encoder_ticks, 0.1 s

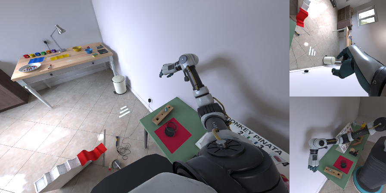R joints 34 47 89 72 -80 -74, 570 -440 339, 52 -18 -84, 37 93 4, 24, tips 15 20 124, 15 74 126, 7 44 74, -10 40 66, -21 39 59. Torso joints 445. Base. Head -25 46. Camera 66 -40 769, 63 -29 -72, -42 -91 0
2430,2577,3061,2863,1141,1203,24,15,20,124,15,74,126,7,44,74,-10,40,66,-21,39,59,445,0,0,2048,1764,2571

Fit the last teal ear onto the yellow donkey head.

2419,2583,3062,2876,1147,1193,24,15,19,124,15,73,126,7,44,74,-10,40,66,-21,39,59,445,0,0,2048,1765,2572
